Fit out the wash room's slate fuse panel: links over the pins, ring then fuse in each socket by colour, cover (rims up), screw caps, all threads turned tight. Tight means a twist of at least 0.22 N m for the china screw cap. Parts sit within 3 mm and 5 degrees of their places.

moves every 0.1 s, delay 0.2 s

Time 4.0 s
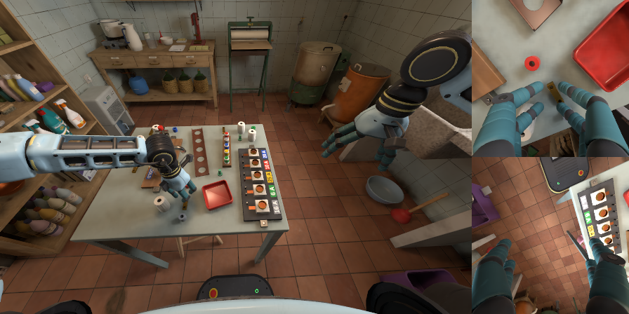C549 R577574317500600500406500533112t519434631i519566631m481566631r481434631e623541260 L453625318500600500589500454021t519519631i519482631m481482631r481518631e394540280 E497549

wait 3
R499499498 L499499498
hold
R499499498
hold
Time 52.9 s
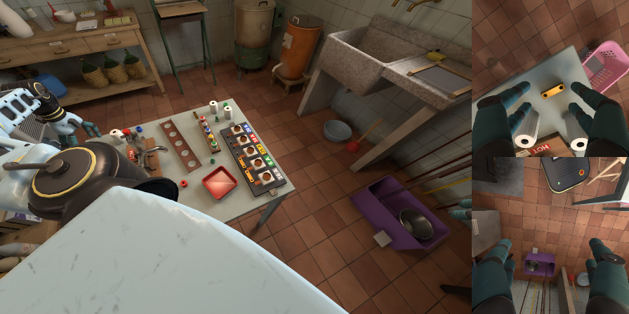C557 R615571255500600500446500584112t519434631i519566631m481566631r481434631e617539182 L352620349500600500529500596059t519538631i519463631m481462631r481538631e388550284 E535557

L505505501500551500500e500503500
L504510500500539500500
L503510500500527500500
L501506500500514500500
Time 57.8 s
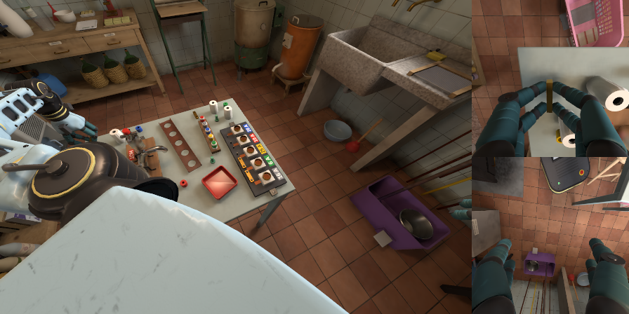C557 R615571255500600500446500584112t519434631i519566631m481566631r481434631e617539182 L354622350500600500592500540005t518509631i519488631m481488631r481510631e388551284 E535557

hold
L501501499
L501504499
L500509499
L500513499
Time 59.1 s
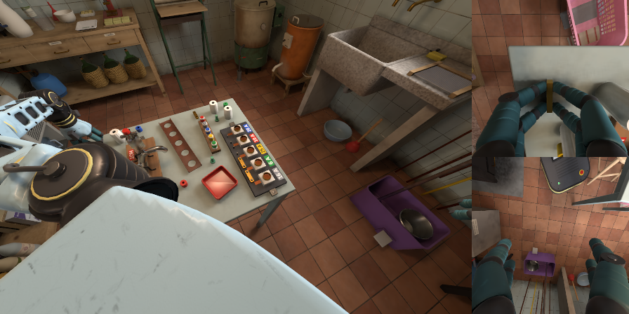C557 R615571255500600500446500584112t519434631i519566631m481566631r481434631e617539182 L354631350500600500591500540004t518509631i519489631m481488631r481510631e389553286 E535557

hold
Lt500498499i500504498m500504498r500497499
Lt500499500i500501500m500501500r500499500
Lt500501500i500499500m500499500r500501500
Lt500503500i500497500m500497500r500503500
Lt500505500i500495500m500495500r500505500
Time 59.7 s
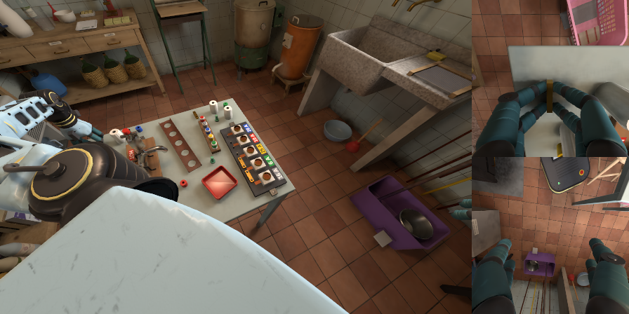C557 R615571255500600500446500584112t519434631i519566631m481566631r481434631e617539182 L354631350500600500592500540005t518510631i519488631m481488631r481510631e389553286 E535557

Lt500509500i500492500m500492500r500509500
Lt500509500i500491500m500491500r500509500
Lt500508500r500508500
Li500495500m500497500r500506500
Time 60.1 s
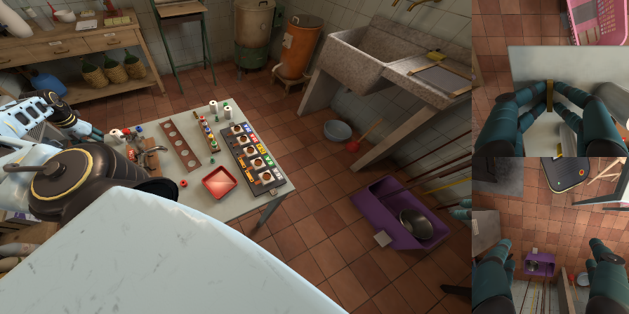C557 R615571255500600500446500584112t519434631i519566631m481566631r481434631e617539182 L354631350500600500592500540018t518517631i519483631m481482631r481516631e389553286 E535557

Li500499500r500502500
Lt500492497i500513496m500513496r500487496
L499499499t500481493i500529488m500528488r500471488
L497498498t500472487i500539477m500539477r500461477
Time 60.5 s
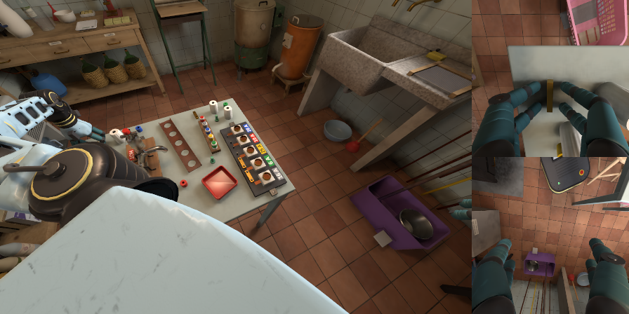C557 R615571255500600500446500584112t519434631i519566631m481566631r481434631e617539182 L354631350500600500592500540028t518522631i519478631m481478631r481521631e389553286 E535557

L496498497t500480490i500528482m500529482r500471481
L495498496t500488495i500518490m500520489r500479488
L494496496t500494498i500510496m500512495r500487494
L493494496t500500501i500501500m500503499r500496499
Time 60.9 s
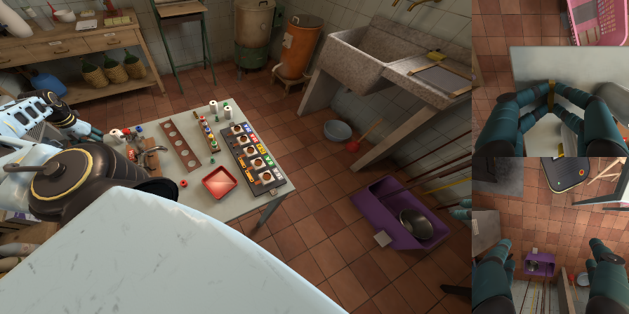C557 R615571255500600500446500584112t519434631i519566631m481566631r481434631e618539182 L353630350500600500592500540003t518511627i519492627m481491627r481509627e389553286 E535557

L493494496t500506503i500492503m500493502r500505502
L493494496t500508503i500489504m500491503r500508503
L493495496t500506502i500491503
L494496496t500502501m500496502r500505502
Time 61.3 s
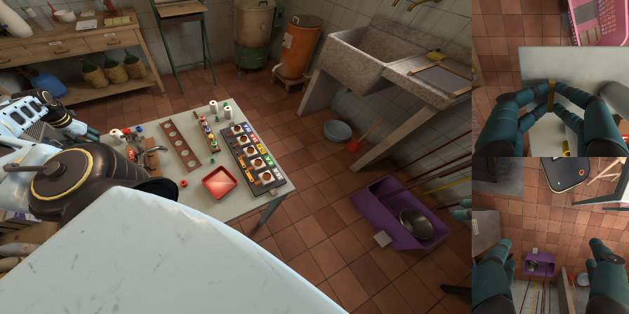C557 R615571255500600500446500584112t519434631i519566631m481566631r481434631e618539182 L351629349500600500592500540011t518515630i519488629m481487629r481512629e389552286 E535557

L497494498r500503501
L501492499
L504488500
L505486501
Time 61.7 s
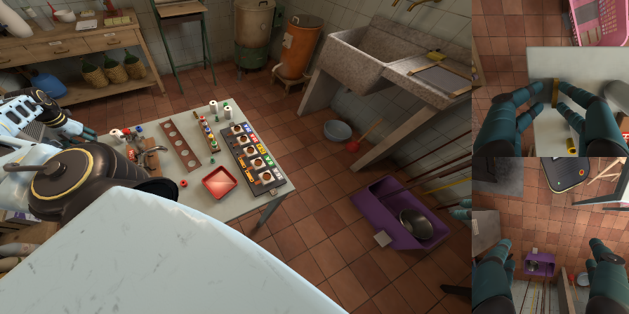C557 R615571255500600500446500584112t519434631i519566631m481566631r481434631e618539182 L349627348500600500592500540021t518519631i519481631m481481631r481518631e389552286 E535557

L505486501
L505489501
hold
hold
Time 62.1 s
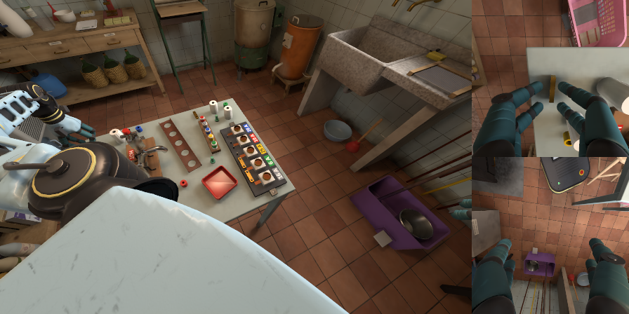C557 R615571255500600500446500584112t519434631i519566631m481566631r481434631e617539182 L351623349500600500592500540021t518519631i519481631m481481631r481519631e388550284 E535557

hold
hold
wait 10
L500499499500494500500t500511500i500490500m500490500r500511500e500505500
L499499498500487500500t500520500i500480500m500480500r500520500
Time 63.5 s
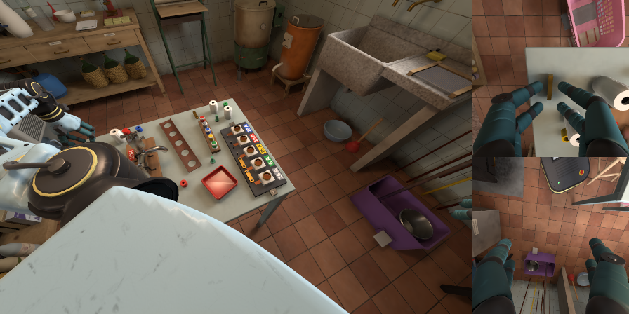C557 R615571255500600500446500584112t519434631i519566631m481566631r481434631e617539182 L351622349500600500592500540021t518519631i519481631m481481631r481519631e388550284 E535557

L497500497500475500500t500518500
L496500497500464500500
L495500497501452500500
L495500496501444501500
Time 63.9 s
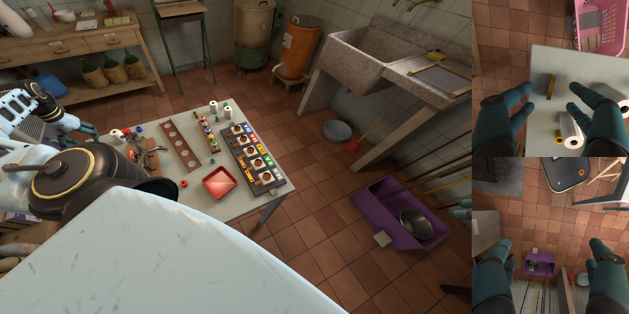C557 R615571255500600500446500584112t519434631i519566631m481566631r481434631e617539182 L350622348500600500573500568060t518538631i519462631m481463631r481537631e388551284 E535557

L494501496500440501500e501499500
L494501496500440501500r500501500e501501500
L495501497500444501500e501502501
L495501497500451501500
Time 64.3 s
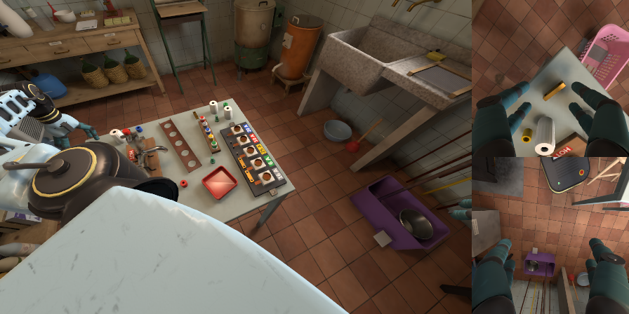C557 R615571255500600500446500584112t519434631i519566631m481566631r481434631e617539182 L348623347499600500511500599061t518539631i519461631m481462631r481538631e389551284 E535557

L496500497500463501500
L497500497500474500500
L499499498500486500500
hold
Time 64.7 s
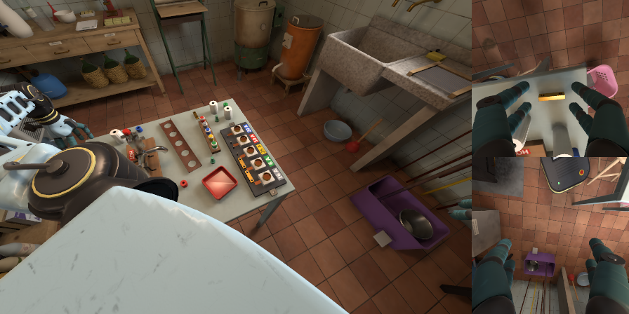C557 R615571255500600500446500584112t519434631i519566631m481566631r481434631e617539182 L346624347498600500470500595061t518539631i519461631m481462631r481539631e389551285 E535557

hold
hold
hold
hold
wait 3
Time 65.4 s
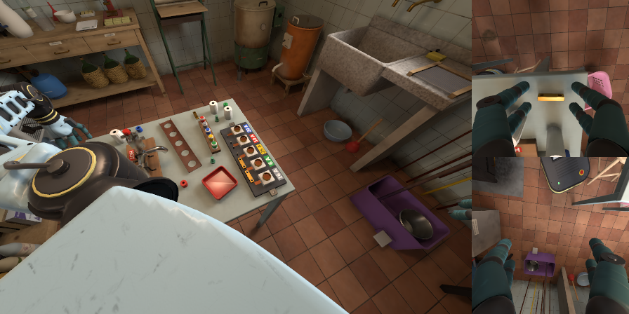C557 R615571255500600500446500584112t519434631i519566631m481566631r481434631e617539182 L346624347498600499465500594061t518539631i519461631m481462631r481539631e389551285 E535557

L500502499
L501505499
L501509500
L501512500
L501513500
L501512499
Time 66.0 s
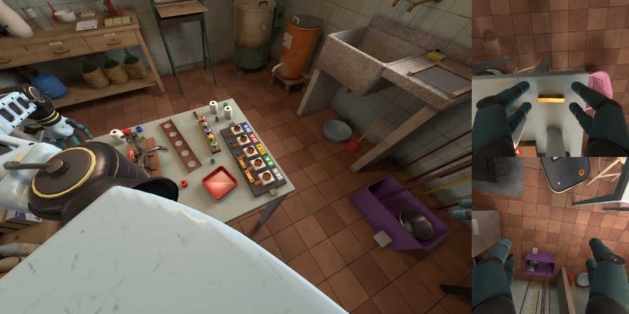C557 R615571255500600500446500584112t519434631i519566631m481566631r481434631e617539182 L346626347499600499465500594061t518539631i519461631m481462631r481539631e389551286 E535557

L500510499
L500507499
hold
hold
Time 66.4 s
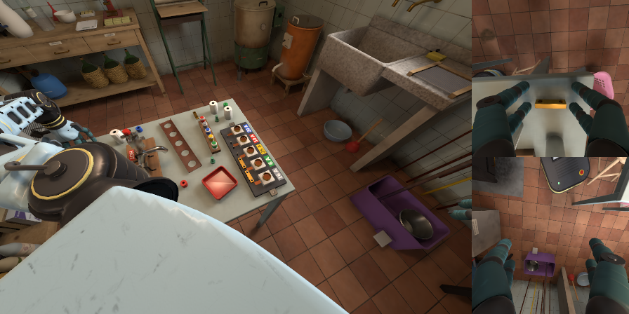C557 R615571255500600500446500584112t519434631i519566631m481566631r481434631e617539182 L347631347499600499465500594061t518539631i519461631m481462631r481539631e389553288 E535557

hold
Lt500495500i500505500m500505500r500495500
hold
L500499499500499500500t500495500i500505500m500505500r500495500
Lt500495500i500505500m500505500r500495500
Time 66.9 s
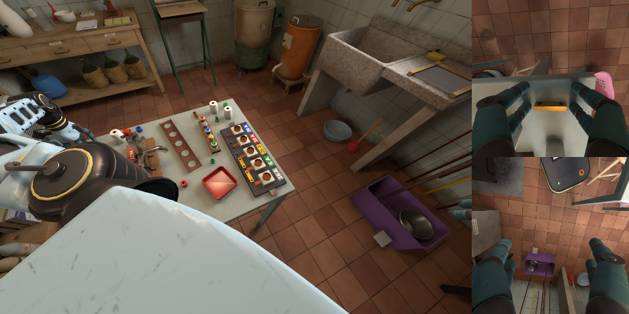C557 R615571255500600500446500584112t519434631i519566631m481566631r481434631e617539182 L347631347499600499465500594057t518536631i519463631m481463631r481537631e389553288 E535557

Lt500497499m500504499
Lt500494499i500509499m500510499r500490499
Lt500494499i500510498m500510498r500489498
Lt500494499i500510498m500512498r500488498
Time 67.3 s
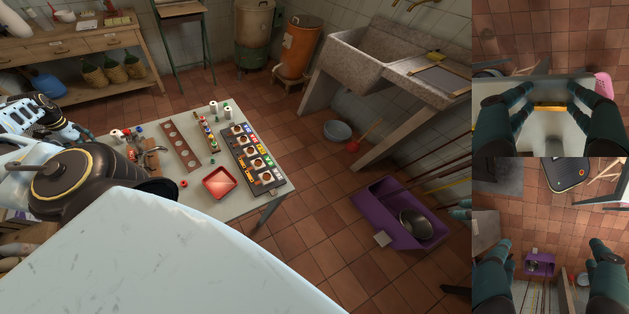C557 R615571255500600500446500584112t519434631i519566631m481566631r481434631e617539182 L347631347499600499464500593046t518531631i519469631m481468631r481533631e389553288 E535557

Lt500503501i500496501m500501500r500498500
Lr500498500
Lm500502500r500497500
L501498499
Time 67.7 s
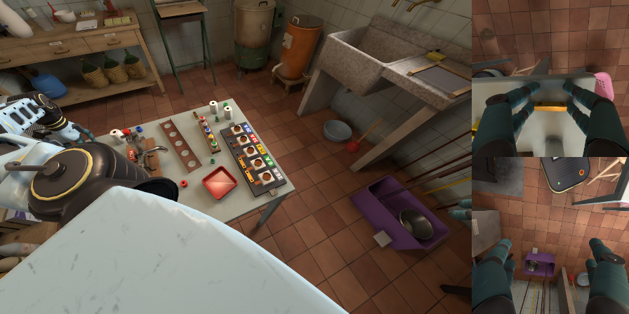C557 R615571255500600500446500584112t519434631i519566631m481566631r481434631e617539182 L347631347499600499464500593037t518528631i519475630m481468631r481533631e389553288 E535557

L501495499r500496500
L500488499m500504500
L500482499r500495500
L500481499m500505499r500495499
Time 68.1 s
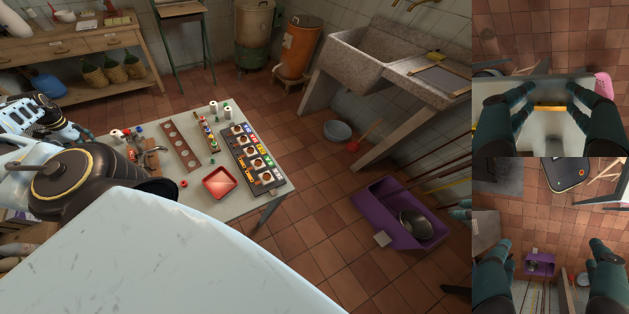C557 R615571255500600500446500584112t519434631i519566631m481566631r481434631e618539182 L347630347498600499464500593044t518531631i519470631m481467631r481533631e389552287 E535557

L500483499
L501489499m500506499r500495499
Lr500494499
Lm500506499
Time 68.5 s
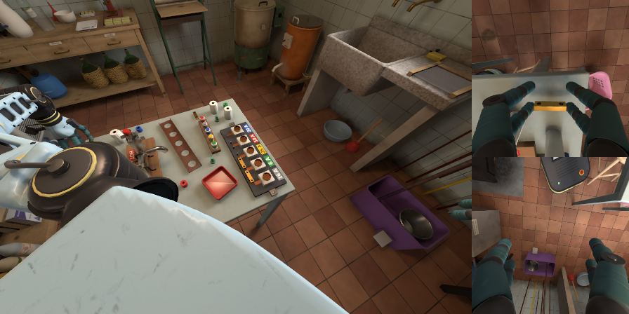C557 R615571255500600500446500584112t519434631i519566631m481566631r481434631e617539182 L347624347498600499464500593045t518531631i519470631m481467631r481532631e389550286 E535557

L500499499m500507499
Lr500493499
L501498499
L502494500500500501500m500508499
L505489502500501502500e499500494
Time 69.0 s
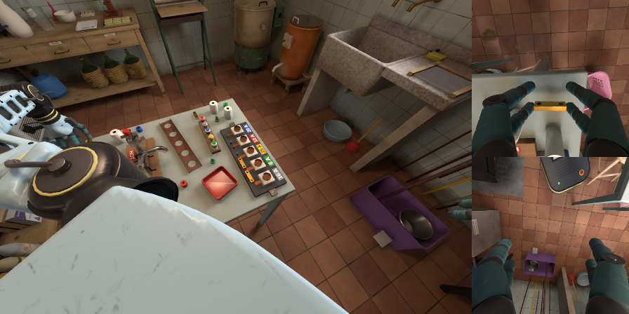C557 R615571255500600500446500584112t519434631i519566631m481566631r481434631e618539182 L347623347498600499464500593045t518531631i519470631m481468631r481532631e389550286 E535557

L513483507499501504500r500492498e498495496
L523477514498502505500m500508499e499492497
L535474523497502508500m500509499
L545474529496503511500
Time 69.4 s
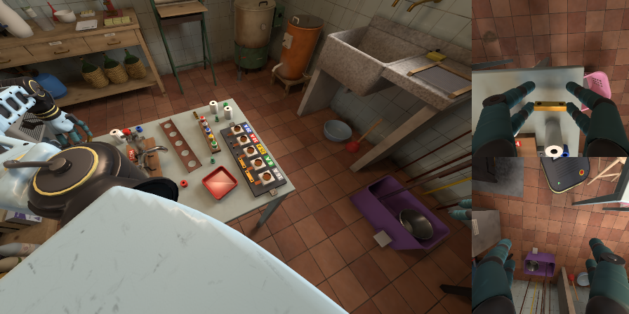C557 R615571255500600500446500584112t519434631i519566631m481566631r481434631e618539182 L351618350494600498465500594045t518531631i519470631m481468631r481532631e389548284 E535557

L552476533496503513500r500491499
L555480535495504514500
L557485535495504514500m500510499e511500533
L559490534496504514500
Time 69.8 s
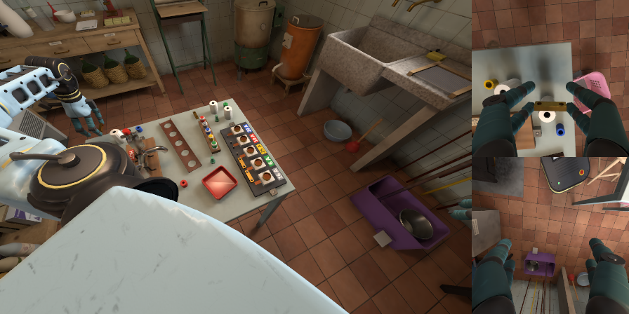C557 R615571255500600500446500584112t519434631i519566631m481566631r481434631e617539182 L367610361479598494469500595045t518531631i519470631m481468631r481532631e390544290 E535557

L560494533496504514500m500510498r500490499
L561498530496504514500m500510498
L562501529496504514500
L563504527497504515500m500510498r500489498
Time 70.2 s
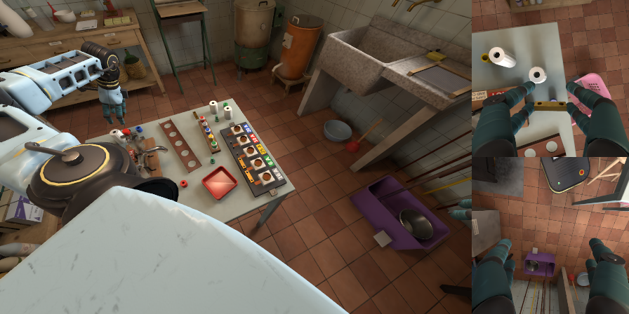C557 R615571255500600500446500584112t519434631i519566631m481566631r481434631e617539182 L387607373462592490474500596045t518531631i519470631m481468631r481532631e396545304 E535557

L562509525497504515500m500511498
L561515523497504514500r500488498
L560522521497503514500
L558527519497503514500
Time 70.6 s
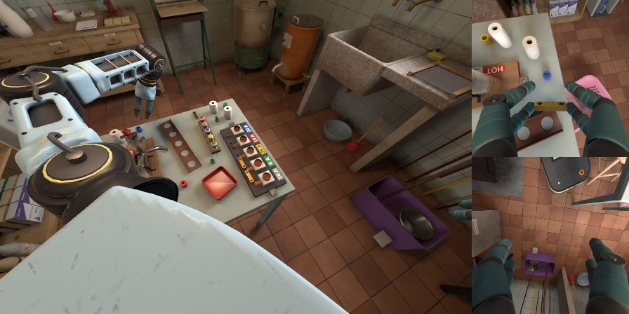C557 R615571255500600500446500584112t519434631i519566631m481566631r481434631e617539181 L409610382446583488478500598045t518531631i519470631m481469631r481532631e409550320 E535557

L553528517498503513500
L547525514499504511500m500511497r500487497
L535518510499503508500
L524512506500502505500m500512497
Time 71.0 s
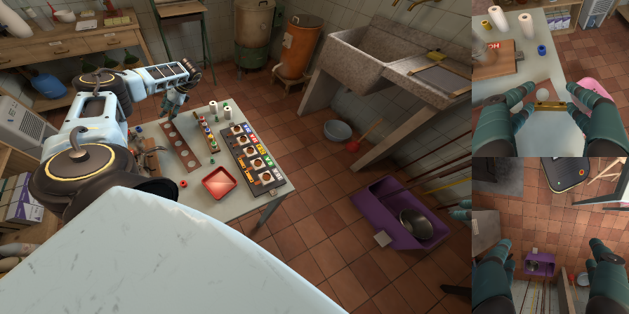C557 R615571254500600500446500584112t519434631i519566631m481566631r481434631e617539181 L427620389433573487481500598045t518531631i519470631m481469631r481532631e428558331 E535557

L512507503
L505505500r500487498
L501506499
L499508499
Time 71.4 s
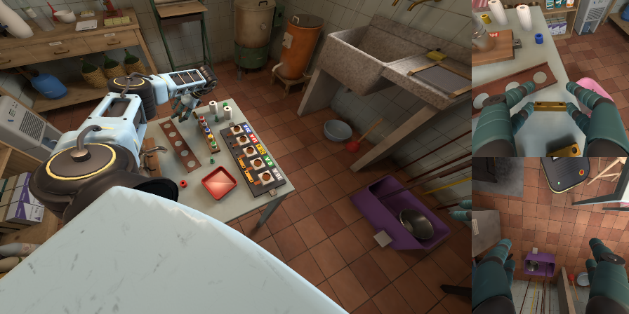C557 R615571254500600500446500584112t519434631i519566631m481566631r481434631e617539181 L434623391429569488483500599045t518531631i519470631m481468631r481531631e437561334 E535557

L499509499500500500500m500513498
L499509499m500514498
L500507499
L500505499r500486497
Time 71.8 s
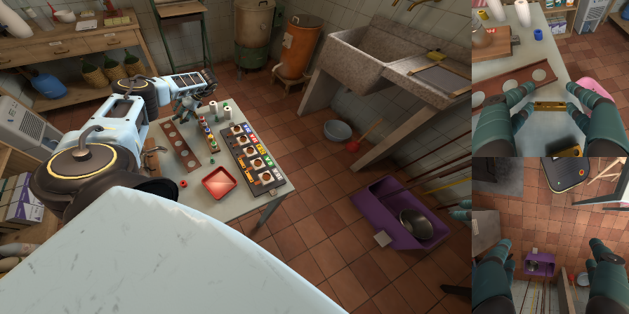C557 R615571254500600500446500584112t519434631i519566631m481566631r481434631e617539181 L433627391429569488483500599045t518531631i519470631m481468631r481532631e438563334 E535557

Lm500514497
hold
Lm500515497r500485497
hold
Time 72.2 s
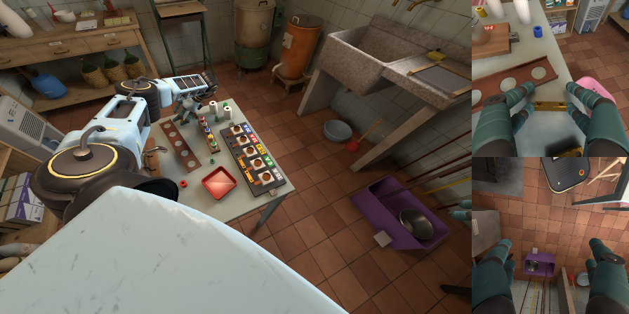C557 R615571254500600500446500584112t519434631i519566631m481566631r481434631e617539181 L434628391429569488483500599045t518531631i519470631m481468631r481532631e439563334 E535557

hold
Lt500509500i500490500m500505499r500495499
Lm500503499r500497499
Lm500502499r500498499
Lm500500499r500499499
Lm500499500r500500499
Lt500501500m500498500r500502500
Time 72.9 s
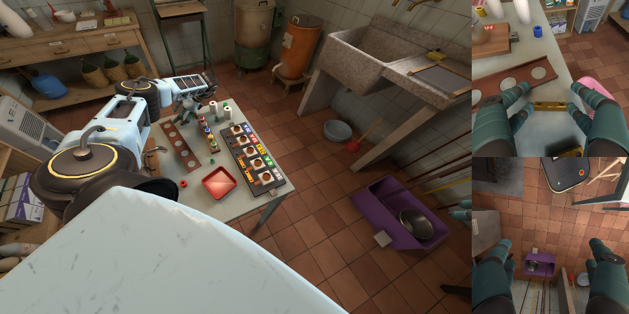C557 R615571254500600500446500584112t519434631i519566631m481566631r481434631e617539181 L434628391429569488483500599062t518539631i519461631m481467631r481533631e439563334 E535557

Lm500497500r500503500
Lm500496501r500504501
Lm500495501r500505501
hold
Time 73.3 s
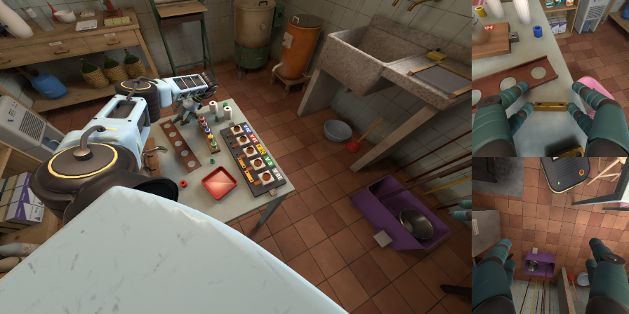C557 R615571254500600500446500584112t519434631i519566631m481566631r481434631e617539181 L434628391429569488483500599064t518540631i519460631m481465631r481535630e439563334 E535557

Lm500496500r500503500
hold
L500498499m500497500
L500496499500500498500
L499493499501500496500m500499500
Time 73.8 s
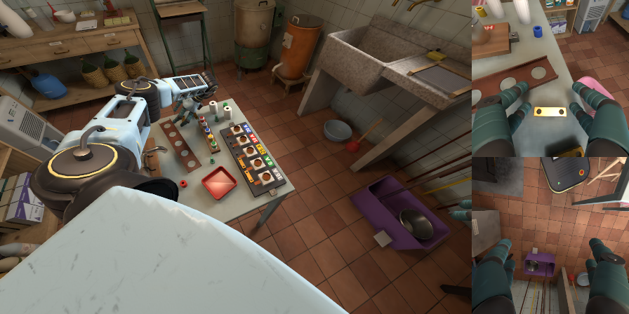C557 R615571254500600500446500584112t519434631i519566631m481566631r481434631e617539181 L434628391429569488483500599064t518540631i519460631m481460631r481540631e439563334 E535557

L499489499501500494500m500501500
L499485499501500493500m500501500
L499483499501500492500
L499485498501500493500
